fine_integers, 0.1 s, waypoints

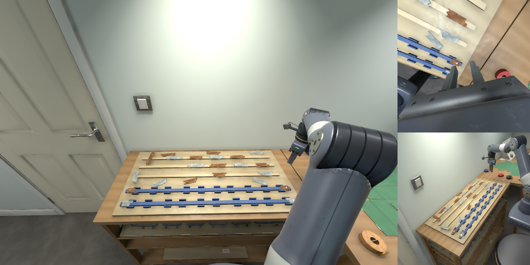R 547 -225 170, 2 1 -100, 76 -64 1, 32. Base. Camera 28 162 674, 80 8 -59, 10 -99 0
54653,-22499,17018,28473,13233,260,3153,0,0,0

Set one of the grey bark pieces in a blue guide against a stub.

65386,-18515,10299,24878,18853,539,3153,-46,17,-5
